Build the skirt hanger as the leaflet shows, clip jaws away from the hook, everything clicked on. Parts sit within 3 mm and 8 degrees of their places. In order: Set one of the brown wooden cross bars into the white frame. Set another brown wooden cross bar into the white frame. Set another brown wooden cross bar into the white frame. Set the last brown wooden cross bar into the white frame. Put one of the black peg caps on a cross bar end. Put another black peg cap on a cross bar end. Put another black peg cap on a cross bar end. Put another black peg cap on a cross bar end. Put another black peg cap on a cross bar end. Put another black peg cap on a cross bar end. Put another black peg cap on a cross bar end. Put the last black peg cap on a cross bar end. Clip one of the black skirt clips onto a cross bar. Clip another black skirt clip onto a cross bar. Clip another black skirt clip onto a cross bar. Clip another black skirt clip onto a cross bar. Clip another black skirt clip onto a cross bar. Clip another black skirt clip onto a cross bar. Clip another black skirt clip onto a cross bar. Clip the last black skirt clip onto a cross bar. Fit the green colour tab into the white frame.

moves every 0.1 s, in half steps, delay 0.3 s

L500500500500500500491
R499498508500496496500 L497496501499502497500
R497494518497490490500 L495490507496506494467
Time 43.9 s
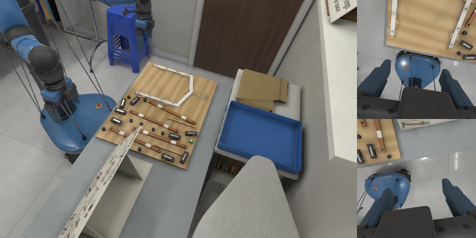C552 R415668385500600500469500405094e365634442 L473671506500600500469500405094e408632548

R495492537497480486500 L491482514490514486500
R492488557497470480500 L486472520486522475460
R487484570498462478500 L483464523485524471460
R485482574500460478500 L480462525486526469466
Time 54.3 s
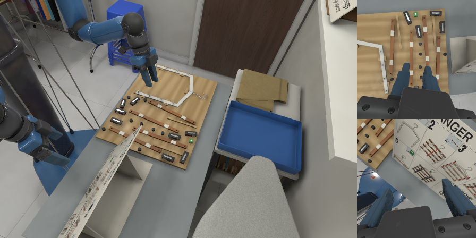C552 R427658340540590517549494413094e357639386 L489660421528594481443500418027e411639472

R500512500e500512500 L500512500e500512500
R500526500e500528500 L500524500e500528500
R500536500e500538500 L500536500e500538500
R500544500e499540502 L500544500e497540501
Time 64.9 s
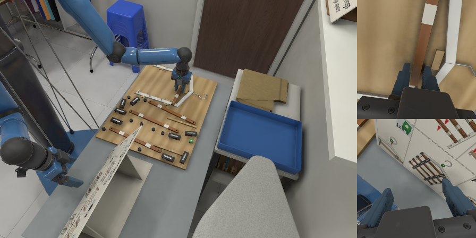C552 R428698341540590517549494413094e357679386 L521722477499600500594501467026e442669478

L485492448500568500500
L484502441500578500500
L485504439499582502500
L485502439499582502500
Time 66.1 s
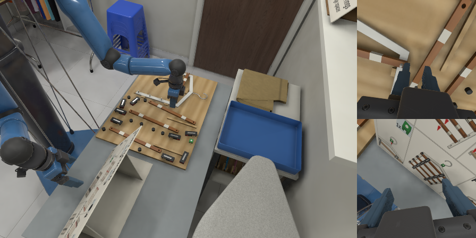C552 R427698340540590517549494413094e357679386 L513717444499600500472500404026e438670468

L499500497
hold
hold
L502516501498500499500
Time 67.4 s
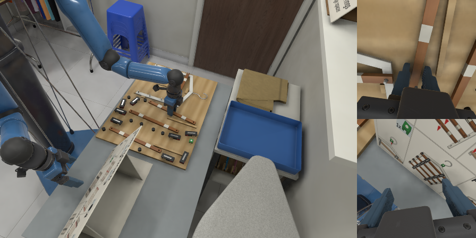C552 R428698340540590517549494413094e357679386 L512726439500600500453500412026e436671466

hold
hold
hold
hold
hold
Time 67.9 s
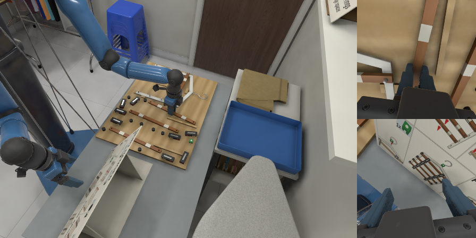C552 R428698340540590517549494413094e357679386 L512726439500600500453500412015e436671466

L500484500
L499468502
L496460509500488500500
L493460519500474500500
L486474531500452500500
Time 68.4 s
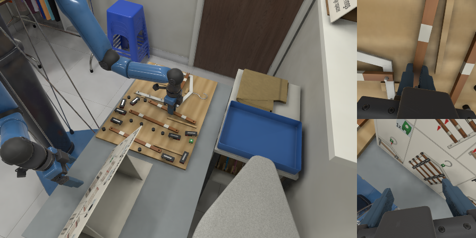C552 R428698340540590517550494413094e357679386 L512723440500600500453500412015e436671466

L479490544500432500500
L477498551500422500500
L478500554500418500500
L477500555499416502500
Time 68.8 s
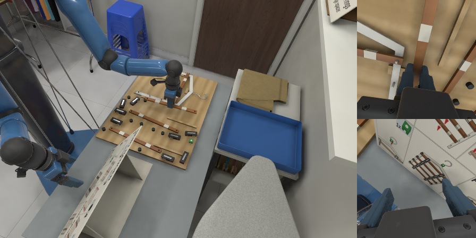C552 R428698340540590517550494413094e357679386 L509717445500600500480500402015e435672468

L475500555500418500500
L475500555500418500500
L476500553500418500500
L477498549500422500500
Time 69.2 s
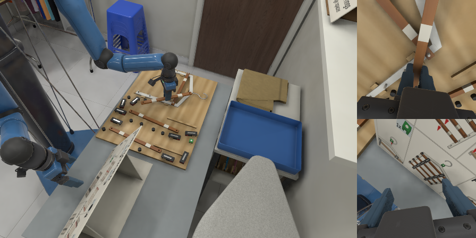C552 R428698341540590517550494413094e357679386 L504717457500600499541499409015e428675473

L481498546500430500500
L485500533500450500500
L493500519502470501500
L496500509502486501500
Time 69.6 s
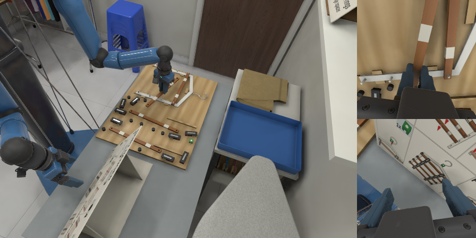C552 R427698341540590517550494413094e357679386 L499717468501600499586499448015e422677476

hold
hold
hold
L510500514
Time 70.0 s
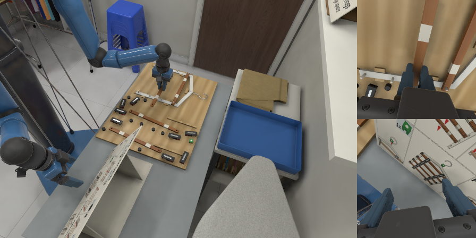C552 R428698340540590517549494413094e357679386 L497717472501600500594499467015e420677478

L520500533
L537500556499500502500
L548500571
L538506559
L523512536
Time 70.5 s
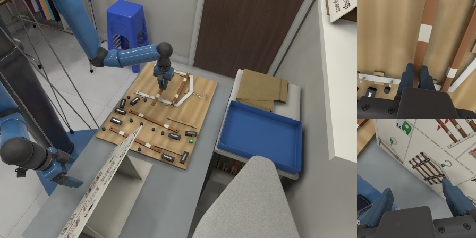C552 R427698340540590517549494413094e357679386 L499717475500600500594500467015e421677478

L509510516
hold
L498504499
L501508498
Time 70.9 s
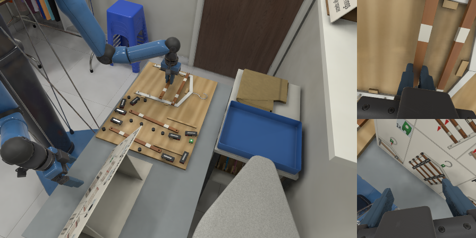C552 R428698341540590517549494413094e357679386 L507719488499600499594500467015e429675482

L500510500500498500500
L500510500
hold
hold
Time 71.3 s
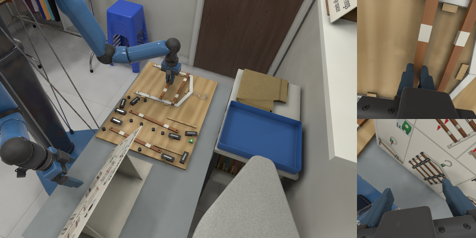C552 R427698340540590517549494413094e357679386 L508720488500600500594500467015e429675482

hold
L500500500
hold
L500506500
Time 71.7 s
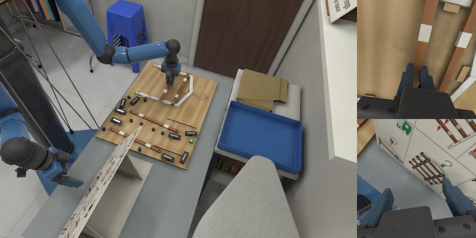C552 R427698340540590517549494413094e357679386 L508721488500600500595500467015e429675482

L500512500
L500514500
L500508500500500500511
hold
L500502500
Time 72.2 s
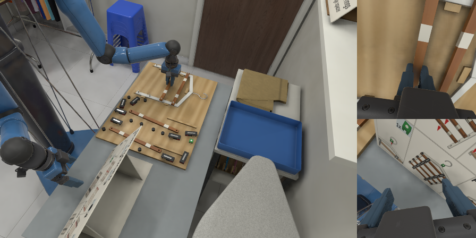C552 R428698340540590517549494413094e357679386 L508723488500600500595500467015e429675482

hold
hold
hold
L498482499
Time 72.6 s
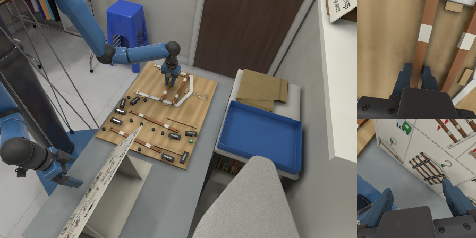C552 R427698340540590517549494413094e357679386 L508724488500600500595500467026e429675482

L497466497500504500500
L496460483500514500500
L491460467500524500500
L485476443500542500500
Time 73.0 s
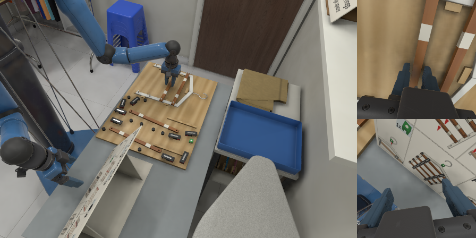C552 R428698341540590517550494413094e357679386 L508722488500600500594500467026e429675482

L478494423500556500500
L475502414500564500500
L475502412500566500500
L475502412499566502500
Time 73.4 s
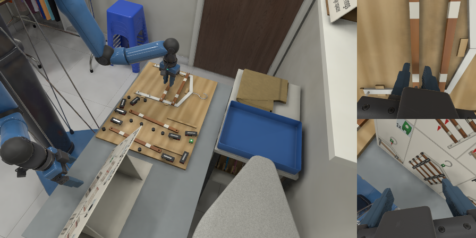C552 R428698341540590517549494413094e357679386 L504716476500600500580500440026e427676478

L474502411499566502500
L474502411498566499500
L475502412498566499500
L475502412499566502500
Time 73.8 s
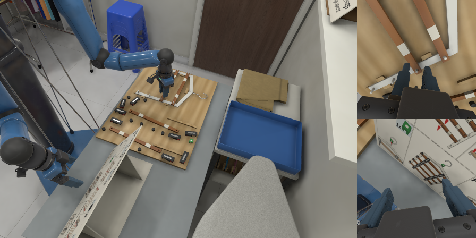C552 R427698340540590517549494413094e357679386 L500716459500600500546501411026e424676475

L475502412499564502500
L478502417498560499500
L479502426498556499500
L484502445498542499500
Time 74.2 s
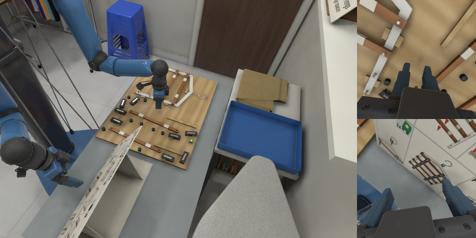C552 R427698341540590517549494413094e357679386 L494717439499600501497501400026e422676470

L491500467500524500500
L497500486499510502500
L500500496
hold
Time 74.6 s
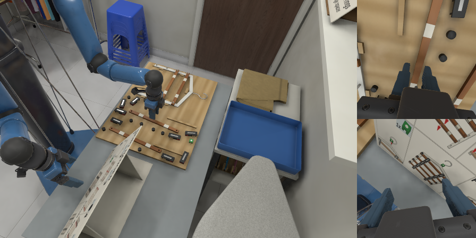C552 R427698340540590517549494413094e357679386 L490717425500600500461500408026e423676465

hold
L499516502
L499534502501500498500
L499542502
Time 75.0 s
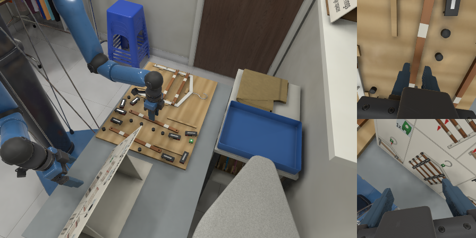C552 R428698341540590517549494413094e357679386 L490717423499600500459500409026e423675464

L499536502
L500522500
hold
hold
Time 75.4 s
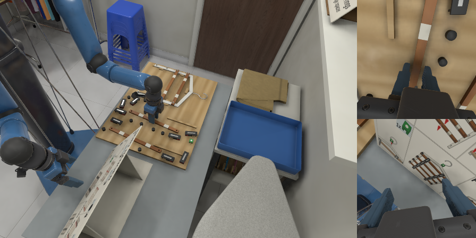C552 R427698340540590517549494413094e357679386 L490724424500600500459500409026e422676465

L500498500498500499474
hold
hold
hold
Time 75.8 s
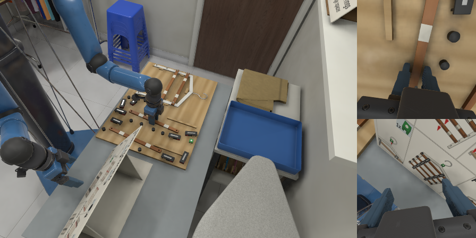C552 R427698340540590517549494413094e357679386 L490726424500600500459500409026e422676465

hold
hold
L500486500
L499472502500498500500
L498460510500492500500
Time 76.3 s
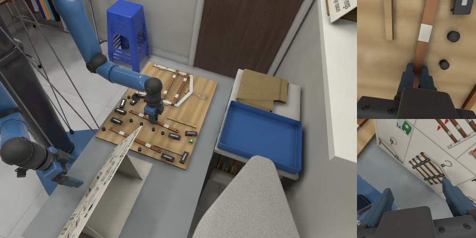C552 R428698340540590517549494413094e357679386 L490726424500600499459500409015e422676465

L496458522500482500500
L493472542502462501500
L489490562502444501500
L488498572500436500500
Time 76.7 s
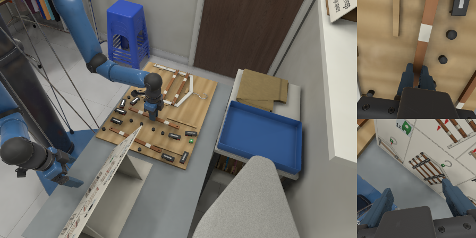C552 R428698340540590517550494413094e357679386 L490719425501600499463500407015e422676466

L488500577500434500500
L488500577500432500500
L488500577500432500500
L488500577502432501500
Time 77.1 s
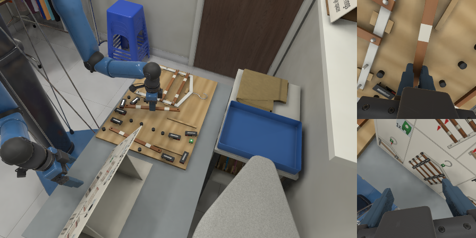C552 R428698341540590517550494413094e357679386 L487717441501600500511500401015e416678472

L488500577502432501500
L489500575500432500500
L489498575500432500500
L489498570502436501500
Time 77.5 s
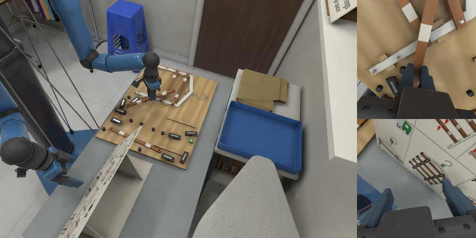C552 R427698340540590517550494413094e357679386 L485717456500600500554500416015e411679476

L489500562502444501500
L494500545502460501500
L496500526500476500500
L498500512
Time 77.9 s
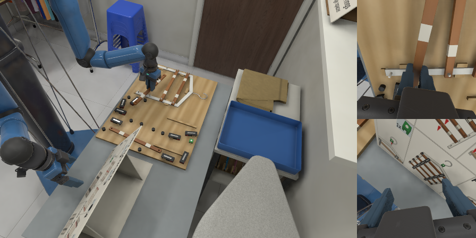C552 R427698341540590517550494413094e357679386 L482717472500600500588500453015e406680478

hold
L500498500502500501500
hold
hold
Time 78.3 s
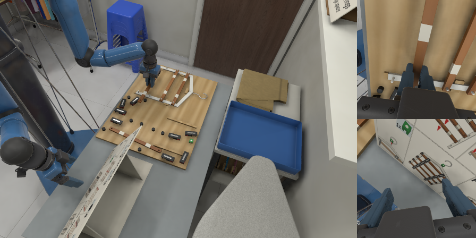C552 R428698340540590517549494413094e357679386 L481717477500600500594500467015e404680479

L510500514
L522500534
L538500557
L548502571501500498500
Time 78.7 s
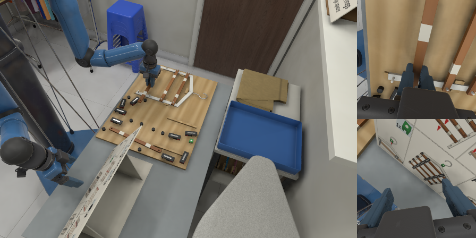C552 R427698340540590517549494413094e357679386 L482717478500600501594501467015e405680479

L540508560
L523512536
L509508516500500500500
L503504503
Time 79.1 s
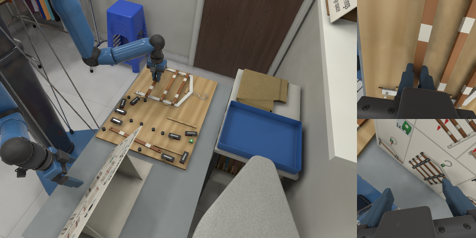C552 R428698340540590517550494413094e357679386 L490718490500600500594500467015e412679481

L501504498
L500508500
L500510500
L500510500
